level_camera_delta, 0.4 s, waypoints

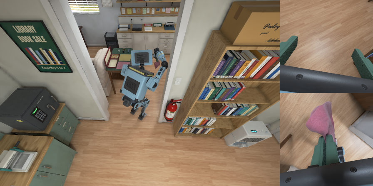R 270 1199 1713, 13 99 -1, 79 -11 -61, 3. L 155 1242 1922, 55 64 54, 70 0 -71, 108. Base. Camera 1430, -2 77 64, 100 2 0

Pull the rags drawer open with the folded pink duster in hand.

R500500499500500500497 L500500500
